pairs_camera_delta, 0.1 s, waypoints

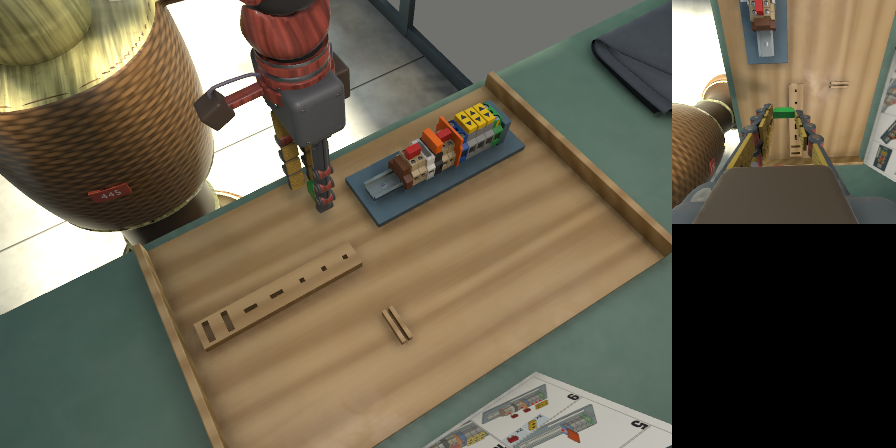R -27 -47 570, 5 51 86, 50 73 -47, 34. Camera 644, -5 -50 -87

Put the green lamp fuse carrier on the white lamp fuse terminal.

position x=+92 y=-69 z=+36 rotation rx=+1.1 ry=+0.1 rz=-0.3 grip=-10
